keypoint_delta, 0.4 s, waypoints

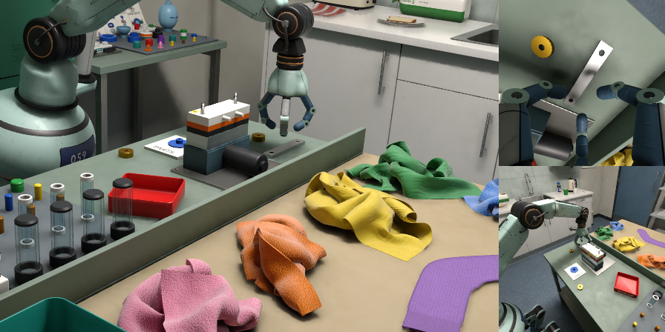R 113 519 1578, 0 100 -1, 81 -1 -58, 49, tips 0 -33 134, 28 16 133, -28 16 133. Base. Camera 570, 2 36 93, 100 -6 0

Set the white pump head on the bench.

R500500500466501525535500476t500473513i524514514m476514514 B500500500
